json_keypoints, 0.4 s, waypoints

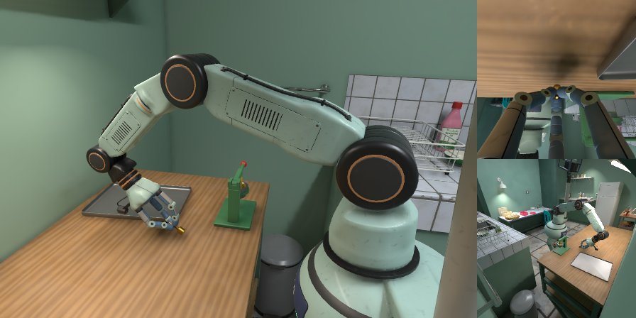R 425 -157 860, -68 0 -74, -36 -87 33, 2, tips 0 -8 146, 8 5 146, -8 4 146. Base. Camera 137 503 1324, 15 -92 -36, -98 -17 4
{"arm": {"points": [506.2, -157.4, 948.2, 429.2, -147.9, 856.0, 421.3, -167.0, 863.3], "thumb": [0.0, -8.2, 146.3], "index": [8.1, 4.7, 146.0], "middle": [-8.1, 4.4, 145.7]}, "base": [0.0, 0.0, 0.000]}

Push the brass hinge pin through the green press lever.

{"arm": {"points": [507.3, -157.9, 935.9, 428.7, -148.7, 845.2, 421.5, -166.1, 851.8], "thumb": [0.0, -3.3, 144.0], "index": [3.6, 0.2, 143.5], "middle": [-4.6, 2.4, 144.2]}, "base": [-0.2, -0.2, 0.000]}
